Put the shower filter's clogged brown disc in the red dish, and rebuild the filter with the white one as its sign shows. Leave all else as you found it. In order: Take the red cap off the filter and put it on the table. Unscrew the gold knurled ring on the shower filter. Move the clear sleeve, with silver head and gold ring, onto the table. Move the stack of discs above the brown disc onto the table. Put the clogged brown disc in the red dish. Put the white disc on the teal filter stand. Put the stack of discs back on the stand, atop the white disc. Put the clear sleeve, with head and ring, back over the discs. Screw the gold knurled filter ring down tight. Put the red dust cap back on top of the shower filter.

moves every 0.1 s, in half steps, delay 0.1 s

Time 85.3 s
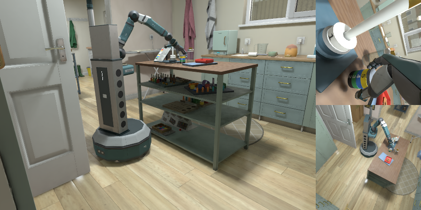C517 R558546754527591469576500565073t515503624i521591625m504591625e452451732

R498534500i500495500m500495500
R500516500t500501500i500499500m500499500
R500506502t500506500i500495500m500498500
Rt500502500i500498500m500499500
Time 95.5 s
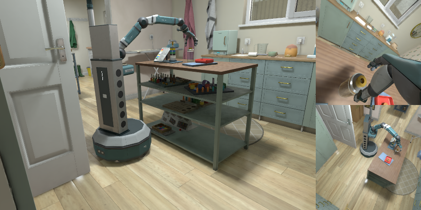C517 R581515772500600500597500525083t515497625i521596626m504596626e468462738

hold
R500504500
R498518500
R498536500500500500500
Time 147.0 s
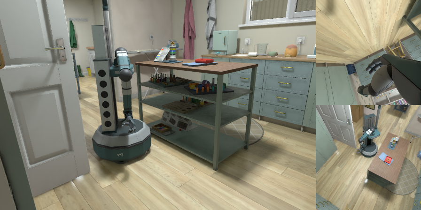C517 R430658608464492407579551465049t515515625i521578625m504579625e434561636

B500500461
R502500500 B500500471
B500500481
B500500491
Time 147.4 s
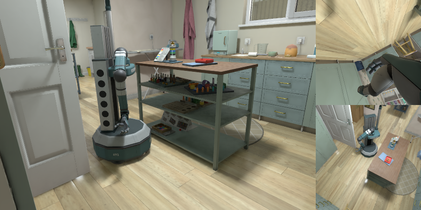C517 R418658606453492412574551456049t515515625i521578625m504579625e424561633

hold
hold
R518500500500494500500
R540500499500488500500
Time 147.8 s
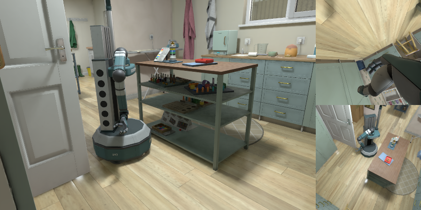C517 R417658606452492412573551455049t515515625i521578625m504579625e424561633

R567500502500482500500
R588500508500474500500
R602500514500470500500
R609500519500468500500
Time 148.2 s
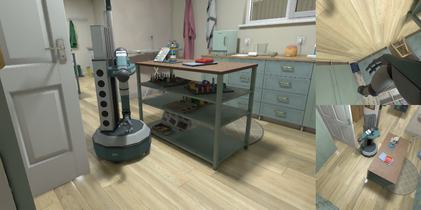C517 R432658606466492406579551467049t515515625i521578625m504579625e438561635

R610500525500468500500
R608500532500468500500
R607500540500468500500
R606500544500468500500
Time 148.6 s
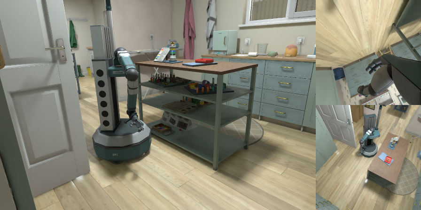C517 R452659611485492401584551483049t515515625i521578625m504579625e450561639

R603500550500468500500
R599498555500468500500
R592498560500468500500
R584500561500470500500
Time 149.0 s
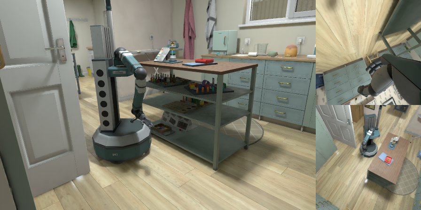C517 R476658622510492401586551505049t515515625i521578625m504579625e469561650

R564500551500476500500
R545500537500484500500
R522500520500492500500
hold
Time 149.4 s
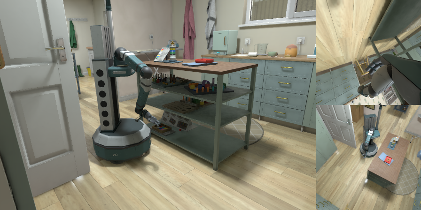C517 R488658631524492403584551516049t515515625i521578625m504579625e475561656

R502500502
hold
R502500502 B500500499
R500500502500500500500 B500500493
R500500500 B500500483
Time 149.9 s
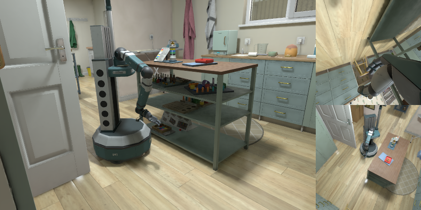C517 R489658632525492404584551518049t515515625i521578625m504579625e476561657

B500500471
B500500459
B500500449
B500500440
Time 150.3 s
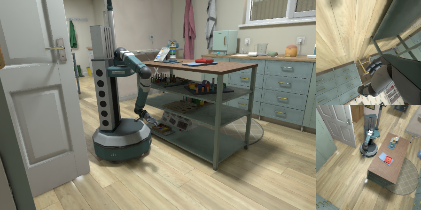C517 R483658626518492402585551511049t515515625i521578625m504579625e472561652

R498500498 B500500432
B500500426
B500500421
B500500419
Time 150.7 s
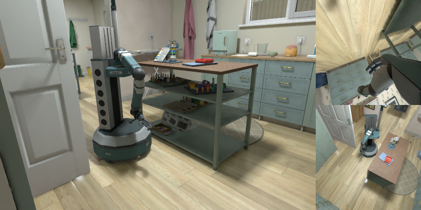C517 R465658612499492400586551495049t515515625i521578625m504579625e459561640

B500500418
B500500420
B500500423
B500500428
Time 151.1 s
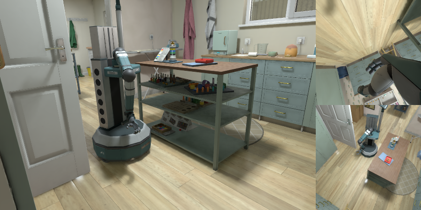C517 R437659600473492404581551473049t515515625i521578625m504579625e436561627

B500500435
B500500444
B500500454
B500500464
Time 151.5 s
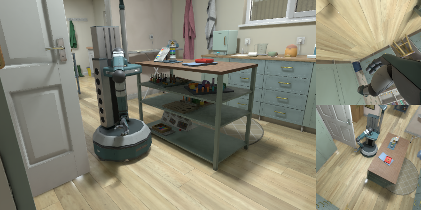C517 R418659596458492410576551460049t515515625i521578625m504579625e424561624

R502500500 B500500475
B500500488
B506500491
B519500481
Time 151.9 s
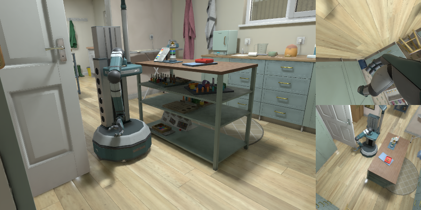C517 R409659595451492413573551454049t515515625i521578625m504579625e417561622

B535499464
B548498450
R498500500 B555497444
B554497445
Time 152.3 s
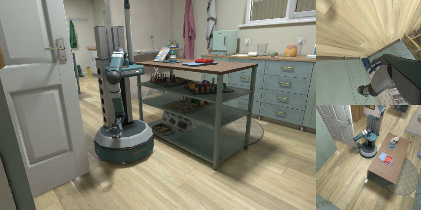C517 R406658583442492419567551446049t515515625i521578625m504579625e417561607

B545498454
B532499468
R500498500 B515500485
R502498500 B506500497
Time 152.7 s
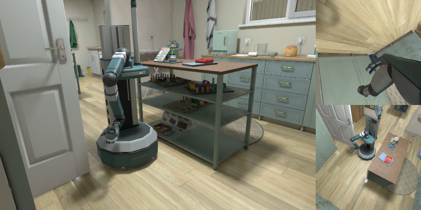C517 R401659570432492427560551439049t515515625i521578625m504579625e415561595

B505500501
B512500501
B519500500
B525500500
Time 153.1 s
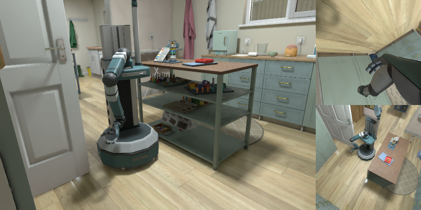C517 R402658567432492427560551439049t515515625i521578625m504579625e417561591

B530500500
B535500500
B541500500
B546500500
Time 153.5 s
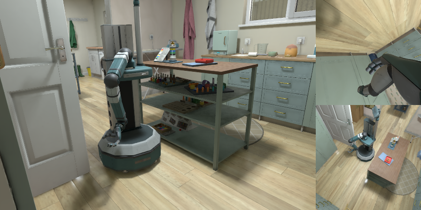C517 R408658556432492427560551439049t515515625i521578625m504579625e424561578

B550500500
B554500500
B558500499
B562500499
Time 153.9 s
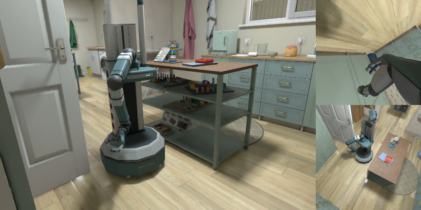C517 R418658537432492427560551439049t515515625i521578625m504579625e434561558

B565500500
B568500500
B572500500
B574500500
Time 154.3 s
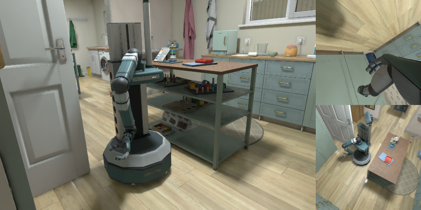C517 R429658516432492427560551439049t515515625i521578625m504579625e443561540

B575500500
B575500500
B577500499
B578500499
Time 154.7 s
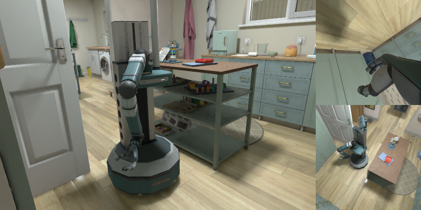C517 R443658488432492427560551439049t515515625i521578625m504579625e457561512

B578500500
B577500500
B577500500
B575500499
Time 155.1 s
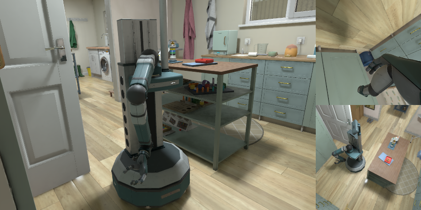C517 R458658459432492427560551438049t515515625i521578625m504579625e472561484

B574500500
B571500500
B569500500
B566500500
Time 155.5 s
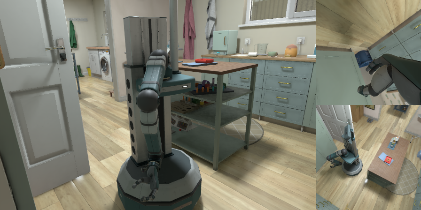C517 R474658429432492427560551438049t515515625i521578625m504579625e489561450

B563500500
B558500500
B555500499
B550500499
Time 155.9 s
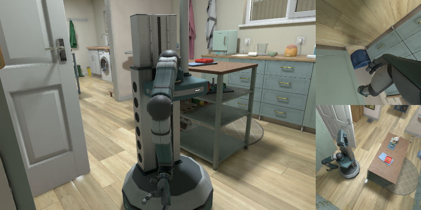C517 R484658408432492427560551438049t515515625i521578625m504579625e498561433

B546500500
B541500500
B536500500
B531500500
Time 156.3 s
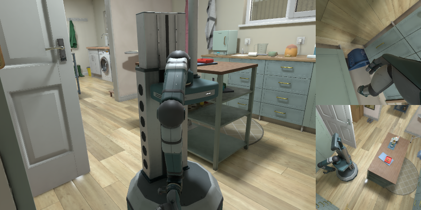C517 R493658391432492427560551438049t515515625i521578625m504579625e507561415

B525500500
B519500500
B514500500
B508500500
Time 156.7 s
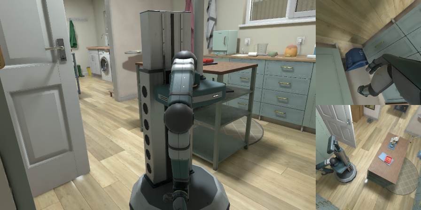C517 R498658381432492427560551438049t515515625i521578625m504579625e512561404

hold
hold
hold
B500500502
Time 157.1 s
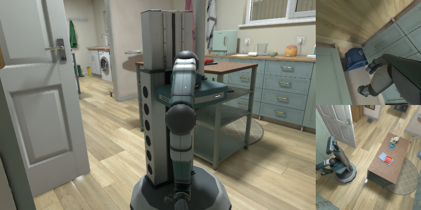C517 R499658379432492427560551438049t515515625i521578625m504579625e513561404

B501500507
B501500514
B500500522
B499500528
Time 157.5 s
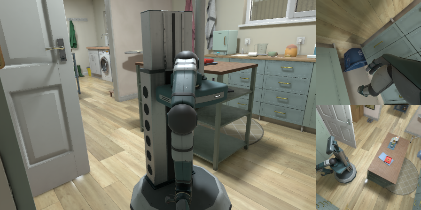C517 R501658379433492426561551439049t515515625i521578625m504579625e515561403

B500500534
B500500539
R502500500 B500500545
B500500551
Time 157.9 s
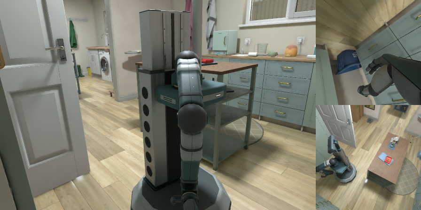C517 R512658378440492420566551445049t515515625i521578625m504579625e523561403

B500500556
R500500500500500500500 B500500561
B500500566
R502500500 B500500570
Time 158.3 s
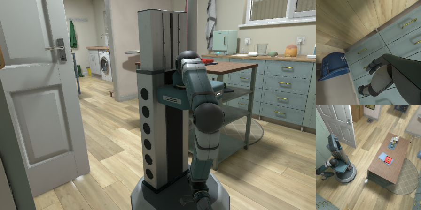C517 R530658378454492412574551457049t515515625i521578625m504579625e537561405

B500500573
B500500577
B500500581
B500500583
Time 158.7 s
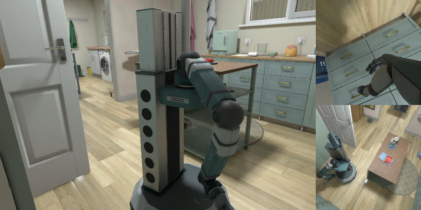C517 R558658383477492403582551476049t515515625i521578625m504579625e560561413

B500500586
B500500587
B500500588
B500500589
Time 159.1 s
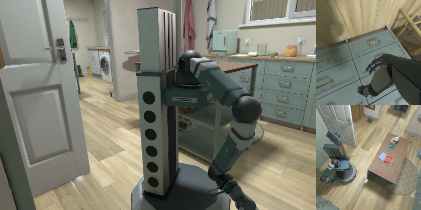C517 R581658394498492400586551494049t515515625i521578625m504579625e575561421

B500500590
B500500590
B500500588
B500500587
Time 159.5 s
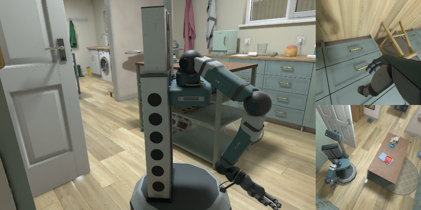C517 R604658413524492403584551516049t515515625i521578625m504579625e592561438

B500500586
B500500583
B500500581
B500500577
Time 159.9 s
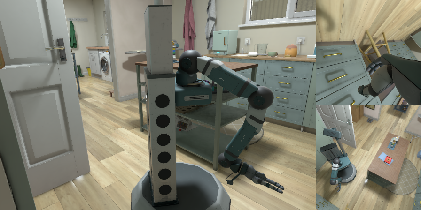C517 R622658436547492412578551537049t515515625i521578625m504579625e603561457

B500500575
B500500571
B500500567
B500500561
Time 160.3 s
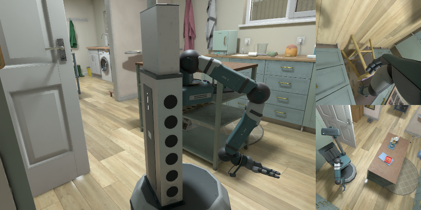C517 R632658459565492424568551553049t515515625i521578625m504579625e609561476

R500500500 B500500556
B500500551
B500500546
R500500500 B500500540
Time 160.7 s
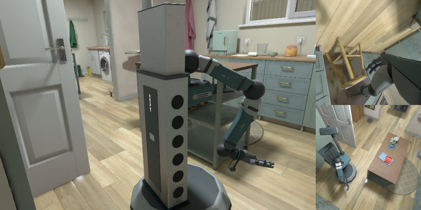C517 R636658480578492437557551564049t515515625i521578625m504579625e611561494

B500500533
B500500527
B500500521
R500500498 B500500515
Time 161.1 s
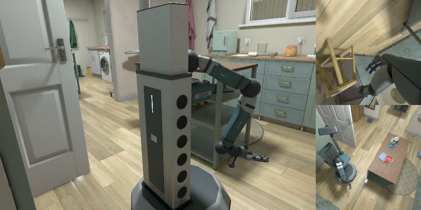C517 R637658490583492445551551569049t515515625i521578625m504579625e611561501

B500500509
B498500505
B490500511
B478499523
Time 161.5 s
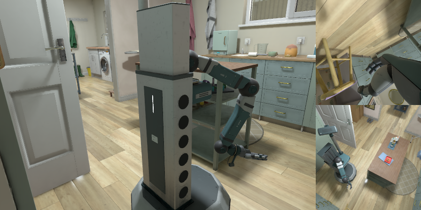C517 R637659493584492447549551570049t515515625i521578625m504579625e609561502

B465499537
R498498502 B454498548
B445497558
B438496567
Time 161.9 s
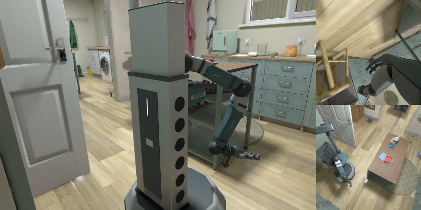C517 R624658496590492457541551576049t515515625i521578625m504579625e594561502

B434496569
B433496570
B434496569
B438496566
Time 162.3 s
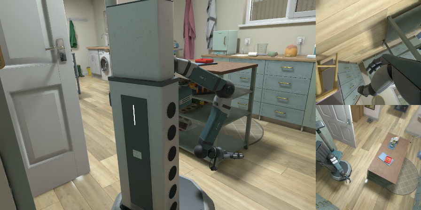C517 R601658498597492476525551582049t515515625i521578625m504579625e570561498

B444497560
B452497551
B463498539
B474499526
